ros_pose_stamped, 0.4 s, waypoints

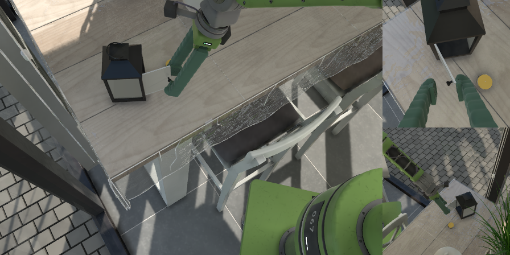R 642 -269 85, 34 8 -94, 25 -97 0, 38. Camera 527 153 794, 5 -39 -92, -98 -22 4
pose: {position: {x: 0.6417, y: -0.2693, z: 0.0849}, orientation: {x: -0.976, y: -0.126, z: -0.176, w: 0.020}}
gripper: {position: 0.0377}

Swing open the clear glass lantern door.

pose: {position: {x: 0.6314, y: -0.2347, z: 0.0838}, orientation: {x: -0.984, y: -0.024, z: -0.177, w: 0.004}}
